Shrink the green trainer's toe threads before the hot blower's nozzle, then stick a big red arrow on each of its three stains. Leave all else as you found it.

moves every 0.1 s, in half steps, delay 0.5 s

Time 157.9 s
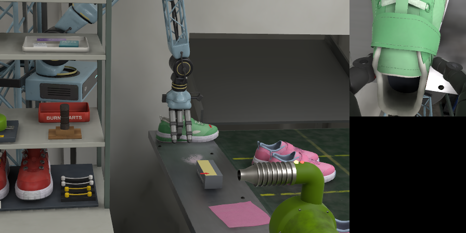C517 R512688815497599513520513403074t500449676i530622659m500546678r470621660e485509785

Ri500494504r500496503
Rm500494499r500498501
Rr500498501
R500504500
R500506500r500496502
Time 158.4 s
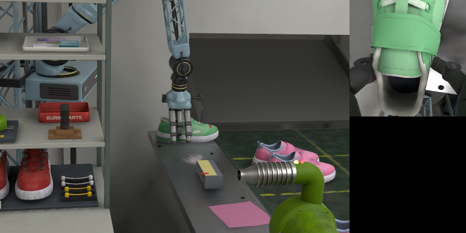C517 R512688815497599513520513403071t500451676i530611668m500545678r470615665e485509785

R500510500
R498512499i500499500r500496502
R498512499
R500514500
R499516502
R499514502
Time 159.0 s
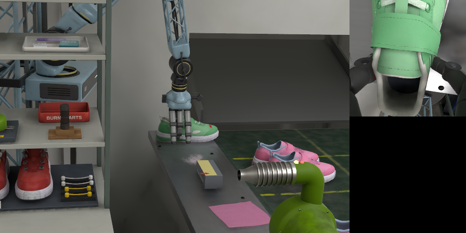C517 R512688815497599513520513403070t500451676i530606671m500545678r470610668e485510785

hold
hold
R498508499t500503500m500498501
R498506499t500500501m500499500
R499504502t500499500m500501500
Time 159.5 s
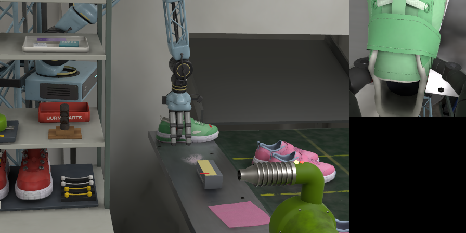C517 R512689815497599512520513403070t500450676i530605671m500544677r470606670e486511786

R499502502
Rt500499500m500501500
R498500499t500499500m500501500
Rt500495500i500501499m500505500r500501499
R500498500t500490500i500510494m500512501r500510494
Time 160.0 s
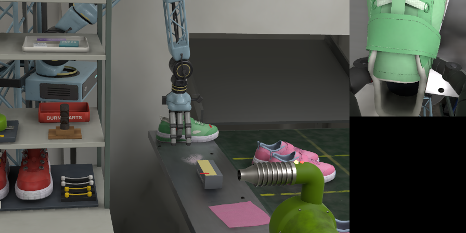C517 R512689815497599513520513403072t500450676i530605671m500544677r470606670e486511785

R499488502t500487500i500515490m500513501r500512492
R500474500t500491500i500515490m500510501r500514490
R500452500t500496500i500510492r500510492
R500434500i500506495
R500416500r500504497e432446478
R498406499m500501500r500502498
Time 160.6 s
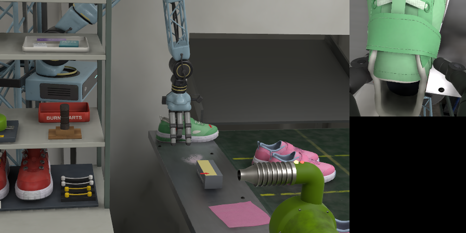C517 R512689815497599513520513403086t500443676i530610668m500553677r470611667e486511785

R495398496497500500500t500496500i500505496m500505500
R487394498493500500500t500493500m500507500
R477394498488500499500t500494500i500503497r500504496
R469400495484500498500r500505496
R471420496487500498500
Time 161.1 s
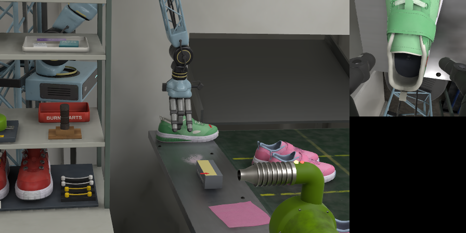C517 R512674815498599513520513403098t500438676i530621660m500560678r470624657e475501783

R478442496488500499500
R490470497r500501499
hold
hold
hold
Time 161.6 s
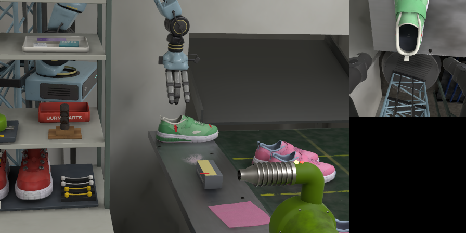C517 R507647814500600504520504402111t500432676i530625657m500566678r470623659e448485786

hold
hold
hold
hold
hold
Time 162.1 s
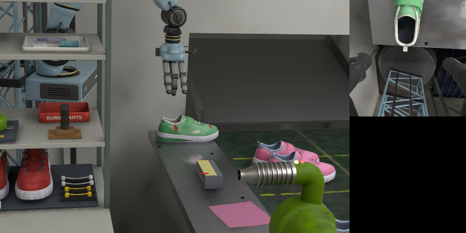C517 R505642813500600500520500402111t500432676i530625657m500566678r470625657e438482788

hold
hold
hold
hold
hold
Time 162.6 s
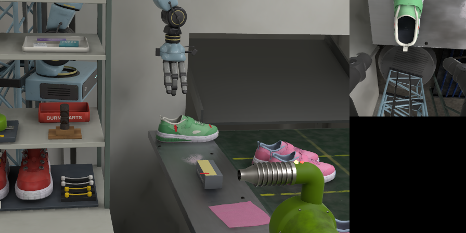C517 R505642813500600500520500402111t500432676i530625657m500566678r470625657e438482788

hold
hold
hold
hold
hold
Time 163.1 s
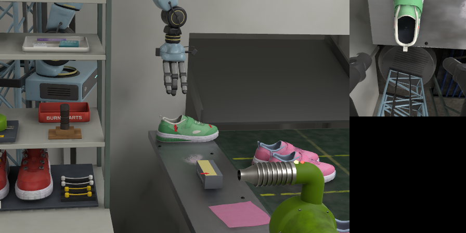C517 R505642813500600500520500402111t500432676i530625657m500566678r470625657e439482788

done
